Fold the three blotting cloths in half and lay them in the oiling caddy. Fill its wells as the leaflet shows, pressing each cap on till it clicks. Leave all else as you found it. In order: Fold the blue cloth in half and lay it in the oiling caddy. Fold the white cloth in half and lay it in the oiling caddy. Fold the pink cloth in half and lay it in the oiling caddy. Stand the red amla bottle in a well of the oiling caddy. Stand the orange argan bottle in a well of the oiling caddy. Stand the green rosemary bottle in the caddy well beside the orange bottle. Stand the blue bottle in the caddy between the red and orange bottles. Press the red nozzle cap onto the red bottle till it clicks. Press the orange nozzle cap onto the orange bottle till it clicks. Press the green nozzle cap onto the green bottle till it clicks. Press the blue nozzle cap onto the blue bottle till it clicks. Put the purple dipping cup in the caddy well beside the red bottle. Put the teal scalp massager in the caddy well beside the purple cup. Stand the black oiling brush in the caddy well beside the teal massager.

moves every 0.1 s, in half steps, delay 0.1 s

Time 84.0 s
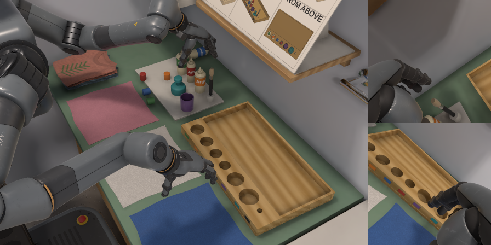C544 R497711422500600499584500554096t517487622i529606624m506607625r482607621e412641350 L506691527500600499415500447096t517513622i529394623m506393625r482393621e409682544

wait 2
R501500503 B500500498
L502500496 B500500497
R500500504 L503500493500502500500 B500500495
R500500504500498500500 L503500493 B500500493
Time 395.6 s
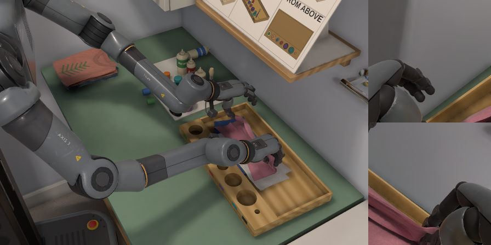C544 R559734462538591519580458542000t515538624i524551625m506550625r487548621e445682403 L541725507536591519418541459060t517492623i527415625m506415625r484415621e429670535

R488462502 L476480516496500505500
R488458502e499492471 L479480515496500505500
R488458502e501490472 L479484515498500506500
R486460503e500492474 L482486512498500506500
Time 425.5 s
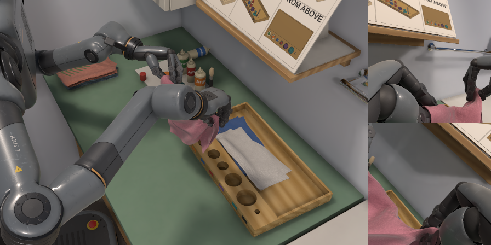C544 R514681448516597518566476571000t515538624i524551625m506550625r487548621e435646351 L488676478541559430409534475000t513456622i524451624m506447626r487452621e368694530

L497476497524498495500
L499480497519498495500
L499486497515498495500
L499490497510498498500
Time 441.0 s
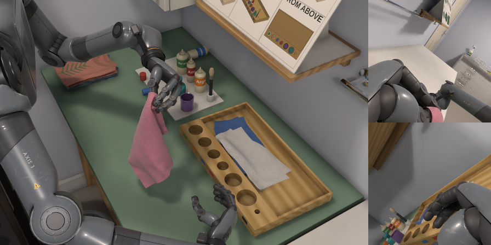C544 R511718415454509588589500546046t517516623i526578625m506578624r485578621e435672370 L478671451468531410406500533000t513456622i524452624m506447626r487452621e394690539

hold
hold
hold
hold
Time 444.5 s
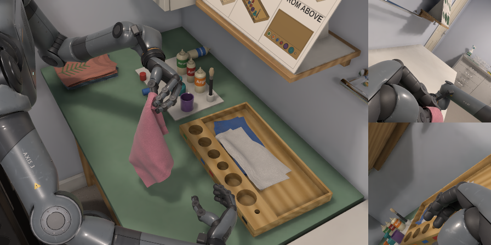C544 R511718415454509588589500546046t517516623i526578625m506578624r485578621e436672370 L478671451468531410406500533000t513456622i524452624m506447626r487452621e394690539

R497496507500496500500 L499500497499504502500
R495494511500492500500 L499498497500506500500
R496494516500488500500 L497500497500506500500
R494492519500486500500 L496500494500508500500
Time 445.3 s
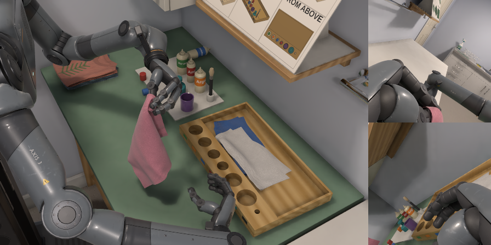C544 R508715422439509579579500561046t517516623i526578625m506578624r485578621e440672373 L477671449459531414410500543000t513456622i524452624m506447626r487452621e398689539

R493490523500482500500 L495500491500512500500
R493488523500482500500 L495500491500510500500
R490488524500482500500 L495498491500510500500
R490490524500482500500 L496498494500510500500
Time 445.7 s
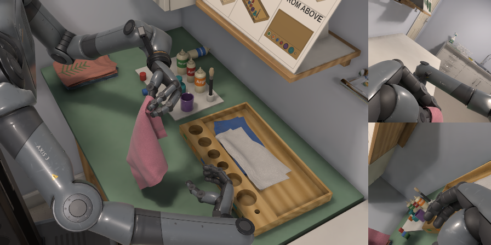C544 R506713427429508570570500571046t517516623i526578625m506578624r485578621e444671376 L475671448452531418414500550000t513456622i524452624m506447626r487452621e401688539

R493490523500482500500 L496500494500510500500
R493490523500482500500 L495500491500512500500
R493488523500482500500 L495500491500512500500
R490490524498482499500 L497498492500510500500e518490503
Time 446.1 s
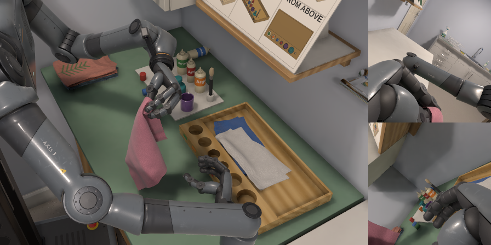C544 R504711432420508560560500580046t517516623i526578625m506578624r485578621e448670379 L474671446445531422418500558000t513456622i524452624m506447626r487452621e405686538

R490490524499482497500 L497498492500510500500e521488511
R492488525501484498500 L494500493500510500500e523486514
R492488525500484500500 L496500494500510500500e521486511
R490490524500482500500 L497500492500510500500
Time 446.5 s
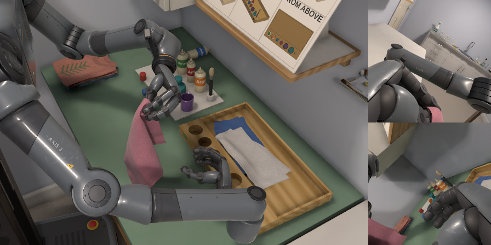C544 R502709436414509550550500587046t517516623i526578625m506578624r485578621e452670383 L473671444440531426423500563000t513456622i524452624m506447626r487452621e409684540

R491490522500482500500 L495500491500510500500
R493492521500484500500 L496500494500510500500
R495492517500488500500 L496498494500508500500
R495494513500490500500 L498500495500506500500
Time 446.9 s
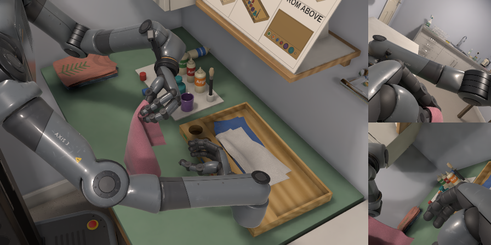C544 R499706441408509537537500593046t517516623i526578625m506578624r485578621e456669388 L472671443434531432428500570000t512456622i524452624m506446627r487452621e412682539

R494496508500494500500 L497500497
hold
hold
R500500500
hold
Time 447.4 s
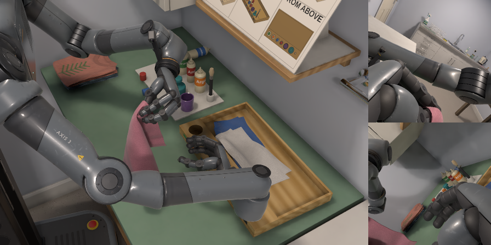C544 R499706442406509534534500594046t517516623i526578625m506578624r485578621e457668389 L471671442432531433430500571000t512456622i524452624m506446627r487452621e414682539

hold
hold
hold
hold
hold
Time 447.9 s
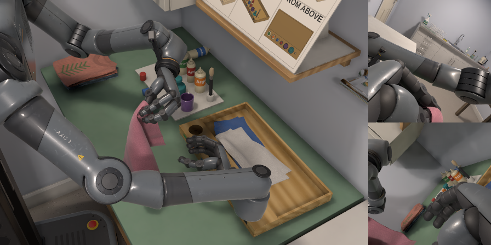C544 R499706442406509534534500594046t517516623i526578625m506578624r485578621e457668389 L471671442432531433430500571000t512456622i524452624m506446627r487452621e414682539

hold
hold
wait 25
R495500502500498500500t500503500i500497500m500498500r500497500
R490498504t500504500i500498500m500499500e497498492
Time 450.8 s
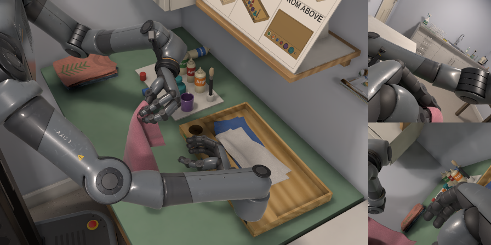C544 R499706442406509534534500594046t517516623i526578625m506578624r485578621e457668389 L471671442432531433430500571000t512456622i524452624m506446627r487452621e414682539

R487498505t501512499i499493499m500497500e493500486
R482500506500500500500t500502500i500499500m500500501
R475500509500498500500t500509499i500494499m500497500
R472498510500496500500t499495501i500502500m500499500
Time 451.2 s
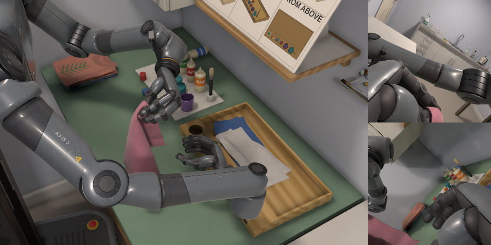C544 R496706444406509533533500594035t517523623i526573624m506576624r485576621e455669387 L471671442432531433430500571000t512456622i524452624m506446627r487452621e413682539

R472498510
R472498510500498500500t500494501i500503501
R472498510
R470500509502498501500
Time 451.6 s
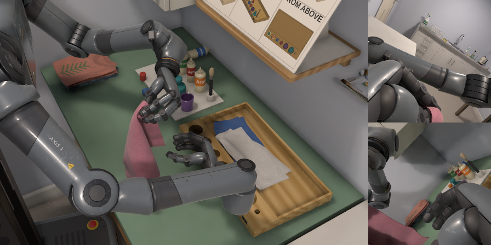C544 R490705446405509530531500595039t517520624i526575624m506575624r485576621e450671383 L471671442432531433430500571000t512456622i524452624m506446627r487452621e413682539

R475500509
R480498507500498500500
R485498505
R490500504500498500500
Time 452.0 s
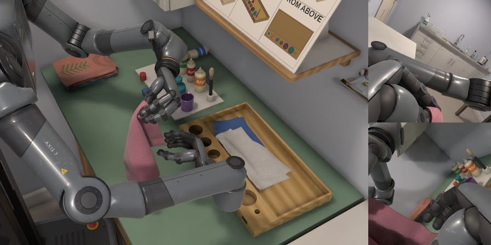C544 R484705448405509529529500596039t517519624i526575625m506575624r485576621e446673380 L471671442432531433430500571000t512456622i524452624m506446627r487452621e413682539

R495500502
hold
hold
R498500499t500506500i499494500m500495500r501494500
hold
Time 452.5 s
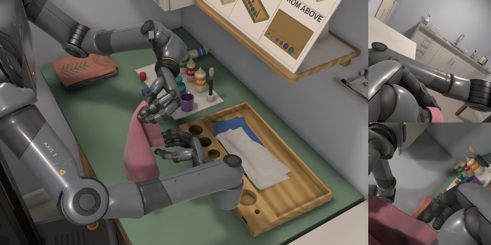C544 R483705448404509528528500596039t517519624i526575625m506575624r485576621e445673380 L471671442432531433430500571000t512456622i524452624m506446627r487452621e413682539

R497500501i499494500r501494500
R497500501t500505500i499494500m500495500r501494500
R497500501t500504500i499494500m500495500r501494500
R497500501t500504500i499494500r501494500
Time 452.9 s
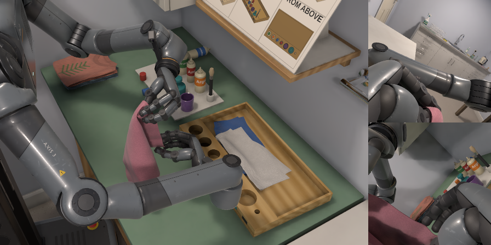C544 R482705448404509528528500596027t517525624i525568625m506569624r485569621e445673380 L471671442432531433430500571000t512456622i524452624m506446627r487452621e413682539

R497500501t500504500i499493500m500495500r501494500
Rt500505500i499493500m500495500r501494500
Rt500505500i499493499m500495500r501494499
Rt500505500i499493499m500495500r501494499
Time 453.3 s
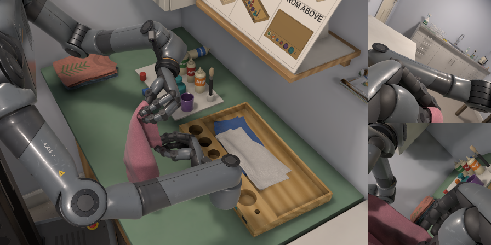C544 R482705448404509528528500596015t517530624i525560625m506563624r486561621e445673380 L471671442432531433430500571000t512456622i524452624m506446627r487452621e413682539

Rt500505500i499494500m500495500r501494500
Rt500505500i500495500m500495500
Rt500505500i499494499m500495500r500495500
Rt500505500m500495500r501494500
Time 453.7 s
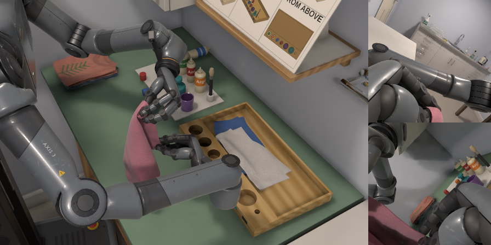C544 R482705448404509528528500596004t517535624i524553625m506558625r487555621e445673379 L471671442432531433430500571000t512456622i524452624m506446627r487452621e413682539

Rt500506500m500495500
Rt500508499m500494500
Rt500503499m500494500
Rt501513496i499493498m500496498
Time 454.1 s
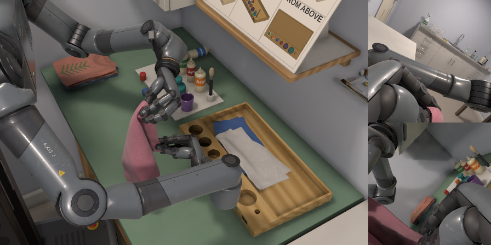C544 R482705448404509528528500596000t516537625i524552625m506553626r487548621e445673379 L471671442432531433430500571000t512456622i524452624m506446627r487452621e413682539

Rt503527489i499485494m500492495
Rt505540481i498478490m500489493
Rt506541478i498476488m500488493
hold
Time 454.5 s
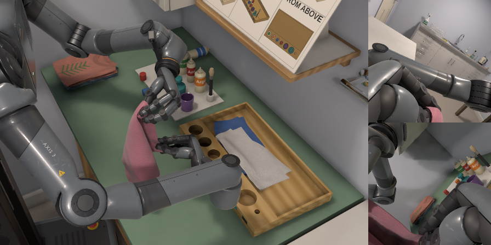C544 R482705448404509528528500596000t516539625i524551625m506552625r487548621e445673380 L471671442432531433430500571000t512456622i524452624m506446627r487452621e413682539

Rt507539479m500487493
hold
hold
hold
